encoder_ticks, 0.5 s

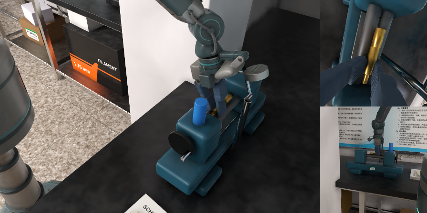R joints 54 63 68 -17 35 139, 443 -638 1024, 2 -31 -95, -1 -95 31, 16. Torso joints 398. Camera -123 -877 1579, 57 46 -68, 63 -78 0
2662,2760,2819,1860,2451,3626,16,398

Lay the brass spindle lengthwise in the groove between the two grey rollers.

2658,2755,2818,1859,2465,3623,31,398
